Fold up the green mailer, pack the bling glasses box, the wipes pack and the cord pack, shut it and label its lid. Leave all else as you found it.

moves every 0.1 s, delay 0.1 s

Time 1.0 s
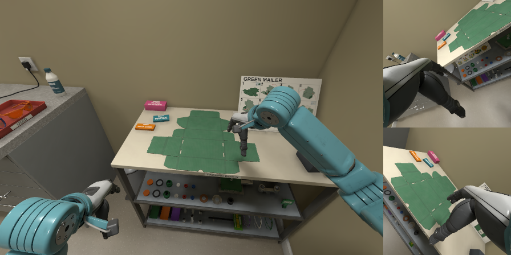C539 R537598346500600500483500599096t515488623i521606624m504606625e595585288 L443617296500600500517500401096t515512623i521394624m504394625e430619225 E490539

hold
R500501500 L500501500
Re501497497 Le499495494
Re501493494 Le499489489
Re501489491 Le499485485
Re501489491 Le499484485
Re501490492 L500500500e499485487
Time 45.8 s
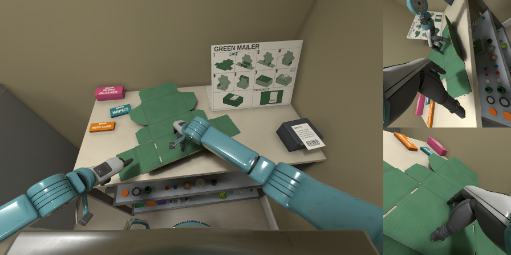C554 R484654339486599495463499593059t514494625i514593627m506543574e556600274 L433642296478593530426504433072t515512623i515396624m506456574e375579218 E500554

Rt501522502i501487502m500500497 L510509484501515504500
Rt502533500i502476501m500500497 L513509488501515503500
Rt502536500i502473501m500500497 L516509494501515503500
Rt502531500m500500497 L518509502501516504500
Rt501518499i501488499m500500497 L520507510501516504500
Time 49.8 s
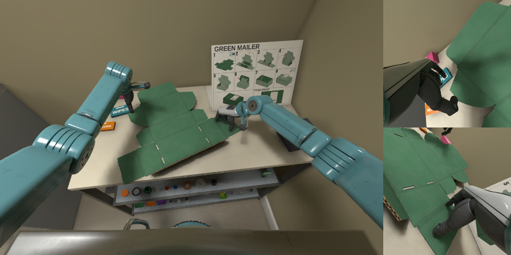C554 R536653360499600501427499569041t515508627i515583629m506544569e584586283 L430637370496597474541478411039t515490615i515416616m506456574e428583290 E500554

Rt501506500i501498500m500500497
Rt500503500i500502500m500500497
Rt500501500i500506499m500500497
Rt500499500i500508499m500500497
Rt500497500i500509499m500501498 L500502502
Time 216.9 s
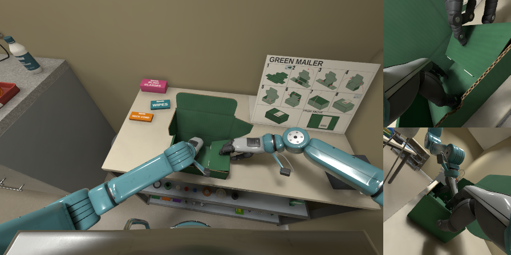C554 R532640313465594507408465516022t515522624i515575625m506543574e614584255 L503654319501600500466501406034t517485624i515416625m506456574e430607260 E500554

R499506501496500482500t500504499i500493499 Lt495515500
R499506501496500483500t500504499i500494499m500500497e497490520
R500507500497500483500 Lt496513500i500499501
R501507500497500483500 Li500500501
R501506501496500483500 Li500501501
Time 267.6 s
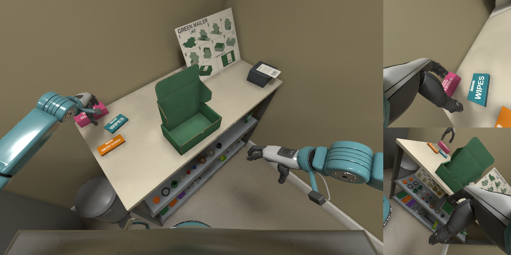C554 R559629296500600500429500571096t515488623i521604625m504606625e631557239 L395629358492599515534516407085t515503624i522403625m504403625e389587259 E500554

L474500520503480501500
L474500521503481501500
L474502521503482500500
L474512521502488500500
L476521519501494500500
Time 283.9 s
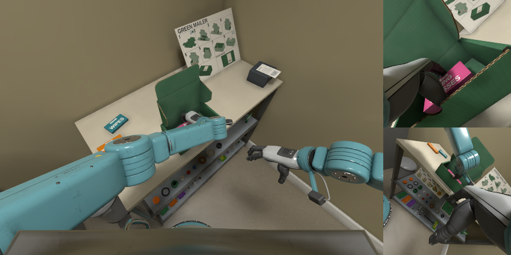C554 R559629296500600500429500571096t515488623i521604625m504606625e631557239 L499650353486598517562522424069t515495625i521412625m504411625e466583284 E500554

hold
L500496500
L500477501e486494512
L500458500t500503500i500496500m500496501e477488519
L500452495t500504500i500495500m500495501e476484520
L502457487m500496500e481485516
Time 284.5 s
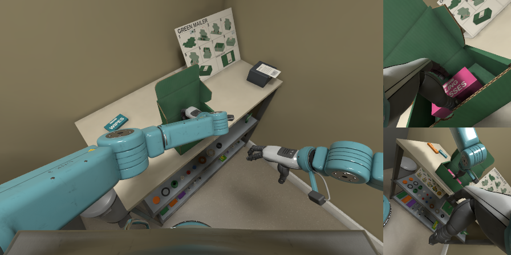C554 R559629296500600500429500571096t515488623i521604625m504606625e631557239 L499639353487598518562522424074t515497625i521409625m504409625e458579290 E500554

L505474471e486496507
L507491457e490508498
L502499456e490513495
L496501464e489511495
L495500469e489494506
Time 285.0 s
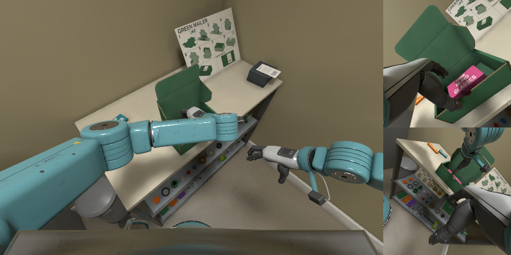C554 R559629296500600500429500571096t515488623i521604625m504606625e631557239 L500629336487597518562522424079t515500625i521406625m504406625e451581290 E500554

L486501469499499500500e486471520
L471500467498497499500e477461525
L458501466497496498500e470465520
L454501466496495498500e467474513
L452501478496495498500e464477508
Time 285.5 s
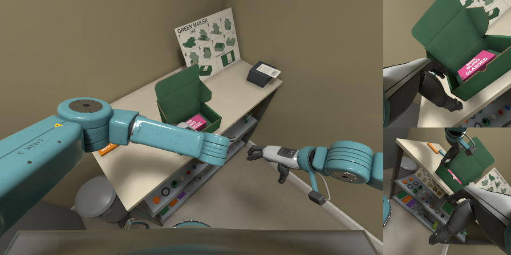C554 R559629296500600500429500571096t515488623i521604625m504606625e631557239 L487629319488598516564520426079t515500625i521406625m504406625e439566299 E500554

L451501497496494498500e457480504
L450501515496494497500e453483499
L452502526497495497500e454484495
L455502531497496497500
L456501533497495498500
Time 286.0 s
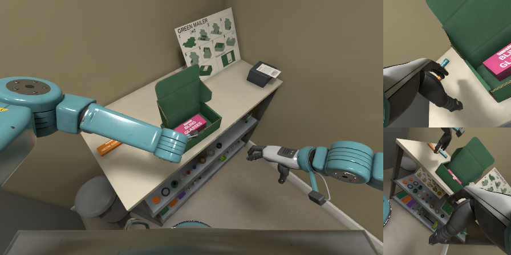C554 R559629296500600500429500571096t515488623i521604625m504606625e631557239 L462630322492599509572512431079t515500625i521406625m504406625e415557298 E500554

L456501534498495497500
L456502534498496497500
L455502534498496497500
L456501533498495497500
L456501533498495497500
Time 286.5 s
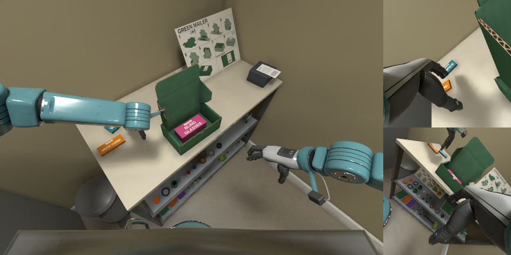C554 R559629296500600500429500571096t515488623i521604625m504606625e631557239 L439631340497600504578505437079t515500625i521406625m504406625e400553292 E500554

L456502533498496498500
L455502533498496498500
L456502533498496498500e496497498
L460508530499497498500e501501501
L467519525e507510503
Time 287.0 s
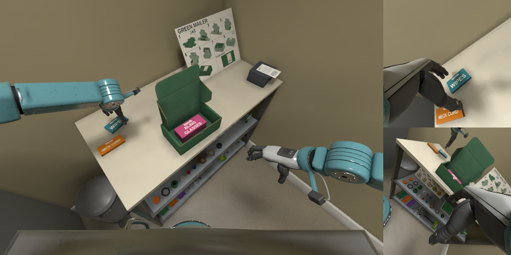C554 R559629296500600500429500571096t515488623i521604625m504606625e631557239 L415632357502600499582498443079t515500625i521406625m504406625e396552290 E500554

L477521516
L490512507
L499503502
hold
hold
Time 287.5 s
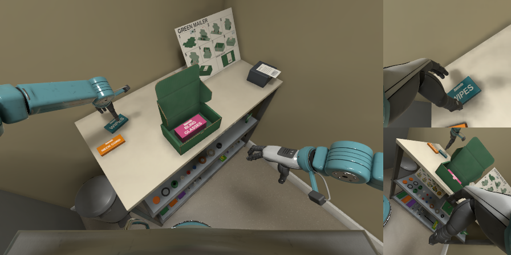C554 R559629296500600500429500571096t515488623i521604625m504606625e631557239 L408638363502600499583498444079t515500625i521406625m504406625e398555291 E500554

hold
hold
L501501499
hold
hold
hold
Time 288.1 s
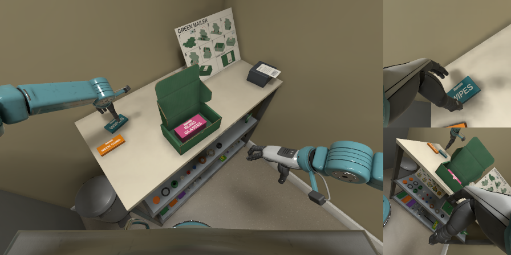C554 R559629296500600500429500571096t515488623i521604625m504606625e631557239 L408639362502600500583498444079t515500625i521406625m504406625e398556290 E500554

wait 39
L502520500500499501500
L505538500500499502500
L505539500
L502526500
L500513500
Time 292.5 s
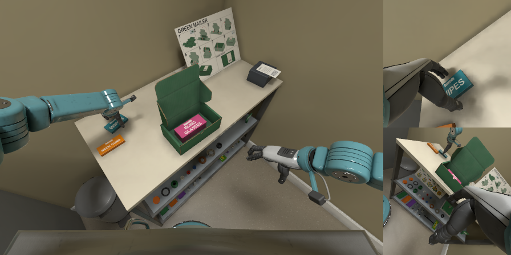C554 R559629296500600500429500571096t515488623i521604625m504606625e631557239 L409652362500600499583499444079t515500625i521406625m504406625e406565292 E500554

hold
hold
Lt500498500i500503500m500503500
Lt500496500i500505500m500505500
Li500505500m500505500
Lt500496500i500505500m500505500
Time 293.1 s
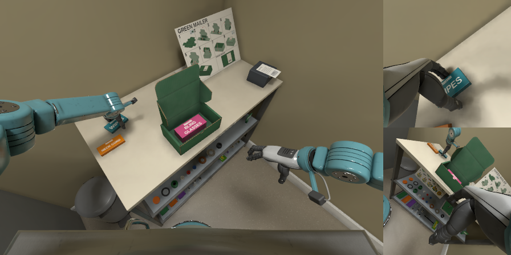C554 R559629296500600500429500571096t515488623i521604625m504606625e631557239 L409654363500600500583500444072t516497625i521411625m504410625e406565292 E500554

Lt500496500i500505500m500505500
Li500505500m500505500
Lt499496500i500505500m500505500
Lt499496500i500505500m500505500
Lt500496500i500505500m500505500
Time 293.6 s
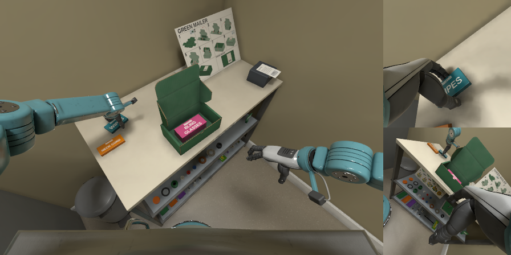C554 R559629296500600500429500571096t515488623i521604625m504606625e631557239 L409654363500600500583500444059t515492625i521418625m504418625e406565292 E500554

Lt500496500i500505500m500505500
Lt500496500i500505500m500505500
Lt500501500i500505500m500505500
Lt500498500i500501500m499500500
Lt500491499i500503499m500500499
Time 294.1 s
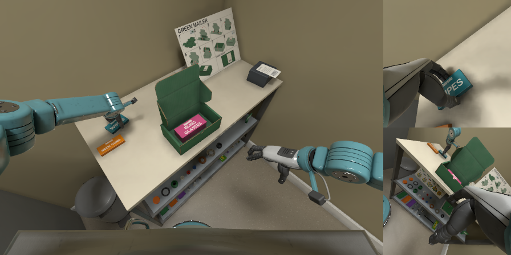C554 R559629296500600500429500571096t515488623i521604625m504606625e631557239 L409654363500600500583500444053t515491625i521424626m504423625e406565292 E500554

Lt501485499i500505499m500501499
Lt501486499i500507499m500504499
L500499500t501486499i500510499m500506500
L500491500
L500480500m500506499e491485501
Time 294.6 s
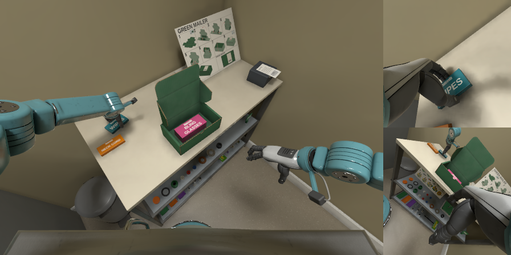C554 R559629296500600500429500571096t515488623i521604625m504606625e631557239 L409652362500600499583500444050t515487625i521423625m504423626e405565292 E500554

L500467500e485477500
L500458500e482473498
L500454500e482473497
R500500500 L500456500e485475497
L500472500
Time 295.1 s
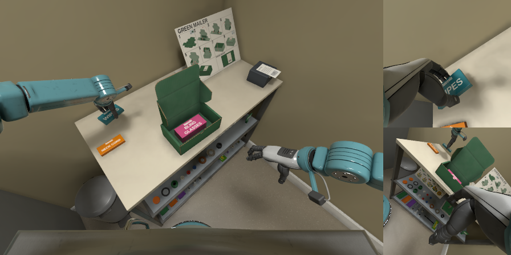C554 R559629296500600500429500571096t515488623i521604625m504606625e631557239 L409631362500600500583500444050t515488625i521424625m504423625e397552291 E500554

L500489500
hold
hold
hold
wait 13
L516500485500501500500
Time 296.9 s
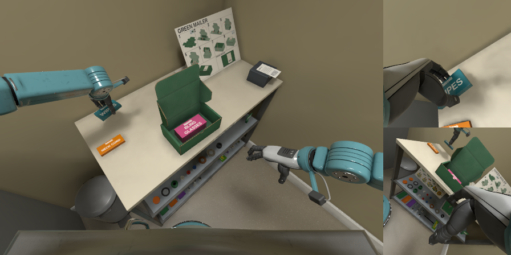C554 R559629296500600500429500571096t515488623i521604625m504606625e631557239 L409629362500600500583500444050t515488625i521424625m504423625e396550290 E500554

L532500469
L538499462500503500500
L538500462500505500500
L538500462500505500500e502500501
L539500462499505500500e506500504
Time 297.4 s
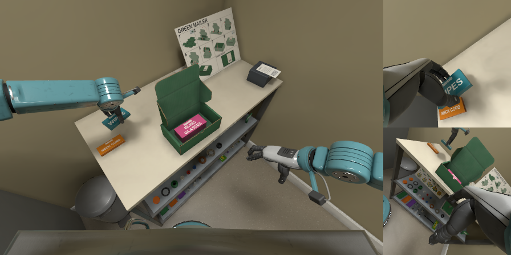C554 R559629296500600500429500571096t515488623i521604625m504606625e631557239 L425629346500600500580500440050t515488625i521424625m504423625e394550289 E500554

L539500462499505500500e508502505
L538500462499505500500e511506506
L538500462500505500500e514507508
L538500462500505500500e517509509
L538500463499506500500e521510510
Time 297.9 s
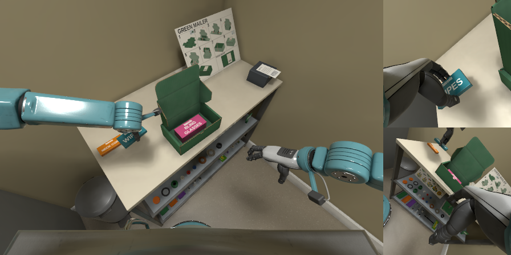C554 R559629296500600500429500571096t515488623i521604625m504606625e631557239 L446629326500600501574501433050t515488625i521424625m504423625e401553293 E500554

L538500463499506500500e525511511
L539501463499505500500e530514511
L540500468499505500500e535514510
L543500487500505500500e538510510
L545500508500505500500e540505510
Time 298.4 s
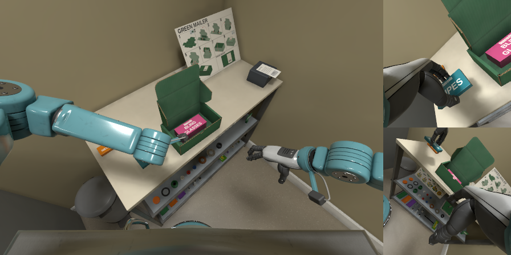C554 R559629296500600500429500571096t515488623i521604625m504606625e631557239 L467629309500600500567500426050t515488625i521424625m504423625e418560298 E500554

L545500524e539501509
L542499532e538499507
L540499536e537498505
L537500538e536497503
L529500543
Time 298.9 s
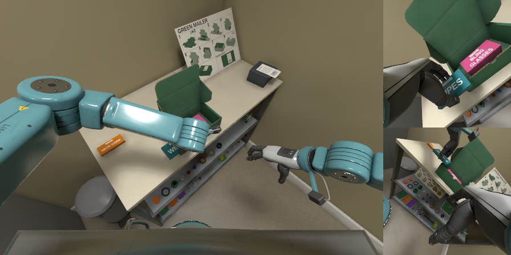C554 R559629296500600500429500571096t515488623i521604625m504606625e631557239 L489628323499600499565500424050t515488625i521424625m504423625e438559301 E500554

L520500548
L513500552
L509504551e522507495
L507519538e521523489
L505534522e521534483
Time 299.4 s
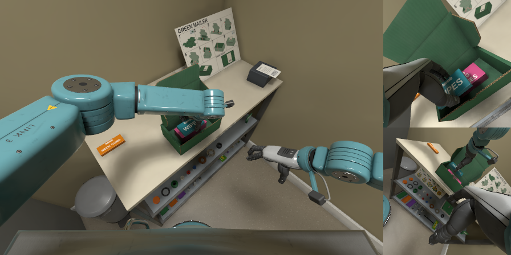C554 R559629296500600500429500571096t515488623i521604625m504606625e631557239 L498630347500600499565499424050t515488625i521424625m504423625e452563299 E500554

L503534509e515531483
L500524503t500489499i499507499m501504499e507521488
L499513501t500496500i500502500m500501500e501511493
Lt500501500i500499500m500499500
Lt500501500i500499500m500499500
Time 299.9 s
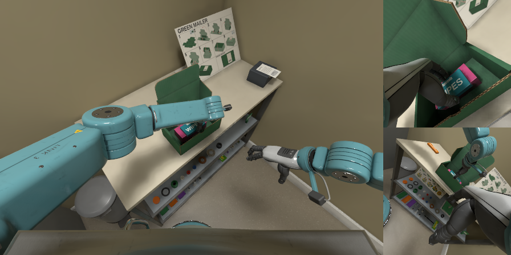C554 R559629296500600500429500571096t515488623i521604625m504606625e631557239 L500642351500600499564500424051t515489625i521423625m504422625e457572294 E500554

Lt500502500i500498500m500498500
L499500500t500502500i500498500m500498500
Lt500505500i500493500m500493500
Li500492500m500493500
Lt500502500i500494500
hold
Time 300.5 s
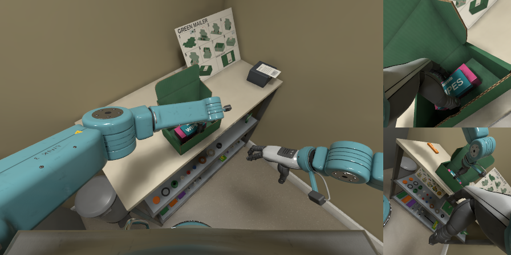C554 R559629296500600500429500571096t515488623i521604625m504606625e631557239 L499642351500600500564500424065t515494625i521415626m504415625e456572294 E500554

L500496500t500499500
L500478500
L501460497t500501500i500498500m500497500
L503465481
L505482463m500498500e485499503
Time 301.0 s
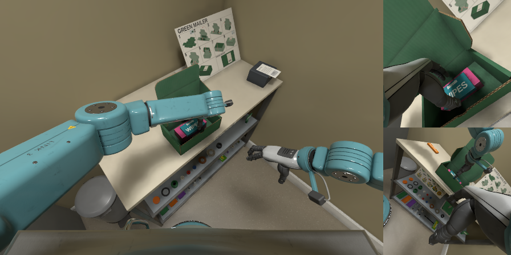C554 R559629296500600500429500571096t515488623i521604625m504606625e631557239 L500631350500600500564500423067t515494625i521412626m504412625e451569297 E500554

L503495451e484506500
L496500448e482510498
L481502452
L468501457
L460501461e460499500
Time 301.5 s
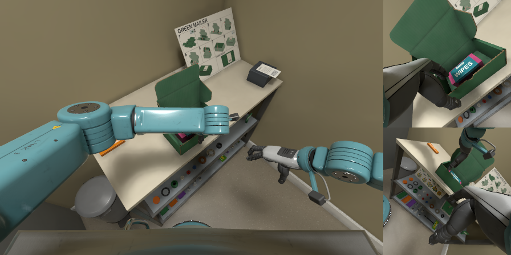C554 R559629296500600500429500571096t515488623i521604625m504606625e631557239 L496628326500600501564500423069t515495625i521412626m504411625e438573296 E500554

L457501465e460484505
L453502475499499500500e459475505
L449503486e455479499
L446503500e452484492
L447503511499499501500e451486488
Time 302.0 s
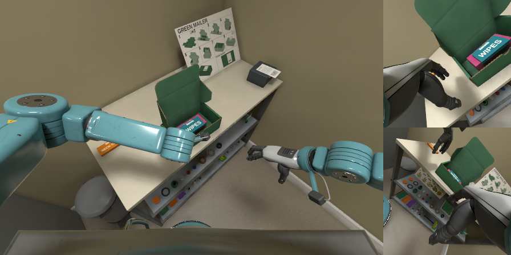C554 R559629296500600500429500571096t515488623i521604625m504606625e631557239 L472629313501600501565500424069t515495625i521412626m504411625e415564296 E500554

L448503516e454485485
L448503517e457485482
L448502517e459485479
L448502517500499500500e460490474
L448502517
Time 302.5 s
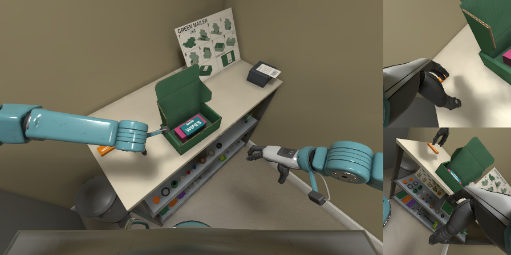C554 R559629296500600500429500571096t515488623i521604625m504606625e631557239 L444630321500600500565500424069t515495625i521412626m504411625e392557285 E500554

L447503517
L448502518
L449504517
L457514515e486496484
L466523511e494501492
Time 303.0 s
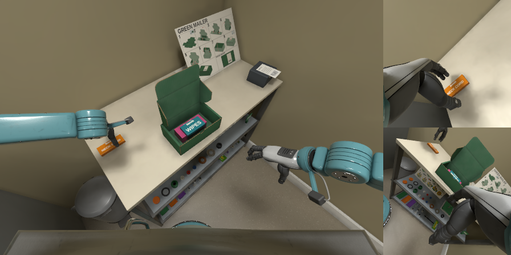C554 R559629296500600500429500571096t515488623i521604625m504606625e631557239 L417633330500600500566500425069t515495625i521412626m504411625e379553273 E500554

L481517507
L493506502
hold
L501500499500499500500
hold
